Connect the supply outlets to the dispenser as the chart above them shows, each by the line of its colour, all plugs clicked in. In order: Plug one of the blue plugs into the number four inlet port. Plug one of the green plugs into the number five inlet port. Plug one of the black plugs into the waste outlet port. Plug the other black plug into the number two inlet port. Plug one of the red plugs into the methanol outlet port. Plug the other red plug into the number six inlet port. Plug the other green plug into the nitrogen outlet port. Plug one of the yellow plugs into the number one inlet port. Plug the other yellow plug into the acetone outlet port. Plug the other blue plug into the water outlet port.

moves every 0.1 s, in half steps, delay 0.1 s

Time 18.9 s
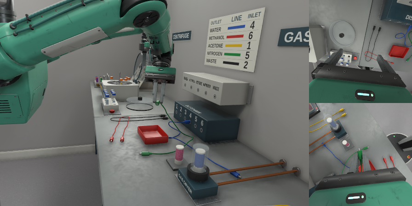C514 R509541428499586449400499501013e491468368 L491519539500600500532500405110e405478572

R543494553501440498500e498500540
R545502553501438498500e502510536
R546512552500438500500e505516528
R544520551502440501500e506518522
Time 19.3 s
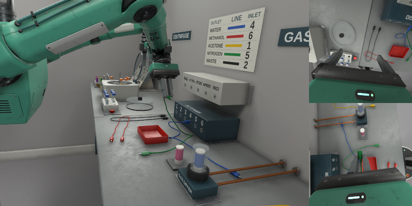C514 R519540441523586454411500455013e490466377 L491519539500600500532500405110e405478572

R540532545503440499500e513534510
R536542539501440498500e518542499
R531552530500438500500
R525558523502438501500
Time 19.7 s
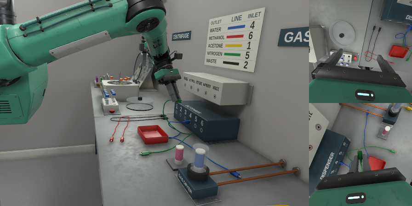C514 R528547452541586469440499420014e492472380 L491519539500600500532500405110e405478572

R519562517503440499500
R516564513503440499500
R515564511502440501500
R513562510500440500500
